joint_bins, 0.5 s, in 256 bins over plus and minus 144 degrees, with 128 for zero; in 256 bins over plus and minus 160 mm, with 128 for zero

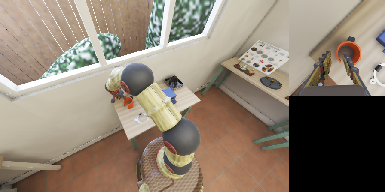R joints -20 15 40 84 -29 34 81, 642 145 135, 26 -19 -94, -61 -79 -1, 36. Torso joints 257. Camera 47 166 920, 55 -23 -80, -38 -93 0

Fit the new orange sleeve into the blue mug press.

129 131 130 126 126 125 130 70 128
